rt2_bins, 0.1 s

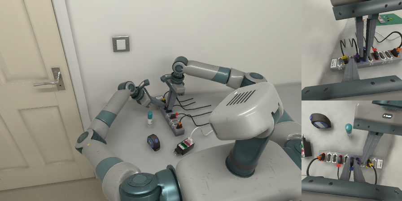R 681 -52 899, -2 15 -99, 99 11 0, 12. L 730 -24 877, 9 -77 -63, -99 -12 -1, 0. Base. Camera -206 301 1741, 74 -20 -65, -25 -97 2

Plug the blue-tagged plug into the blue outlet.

0 127 128 128 128 128 128 255 128 128 128 128 128 128 255 128 128 128
